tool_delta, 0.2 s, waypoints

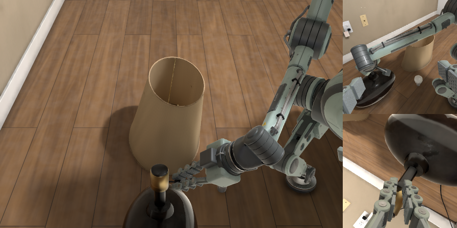R 27 700 684, -61 72 33, -4 39 -92, 10. L 335 483 592, -66 32 68, 69 -11 72, 116. Camera 976, 1 60 80, 100 -1 0

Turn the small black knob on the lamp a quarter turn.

R501500501507501494490 L500500500500500500500
